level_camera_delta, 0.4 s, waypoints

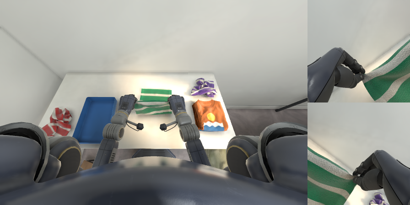R 97 542 299, -11 81 58, -14 -59 79, 0, tips 15 40 125, 21 53 126, 2 49 127, -12 47 121, -28 49 109. L -114 542 301, 11 81 58, -14 59 -80, 0, tips 15 -41 124, 22 -52 126, 6 -48 125, -13 -47 122, -28 -48 109. Base. Head 0 62. Camera 731, 0 88 47, 100 0 0

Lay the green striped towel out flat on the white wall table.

R499611396491500498500t505538479i497475488m504487493r500500500 L498610395491500502501t505464480i496525488m498509495l500500500 B500500500
